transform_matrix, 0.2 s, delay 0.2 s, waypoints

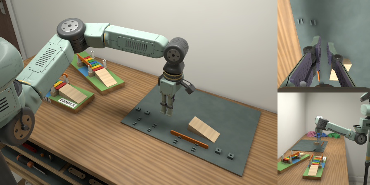R 644 -317 94, 0 1 -100, 100 -9 -1, 12. Base. Camera -32 -551 693, 71 38 -60, 49 -87 2
matrix: 0.090 0.996 -0.005 0.644 0.996 -0.090 0.010 -0.317 0.009 -0.006 -1.000 0.094; gripper: 0.012
base: 0.000 0.000 0.000

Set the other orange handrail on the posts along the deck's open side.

matrix: 0.112 0.994 0.000 0.619 0.994 -0.112 0.001 -0.415 0.001 0.000 -1.000 0.075
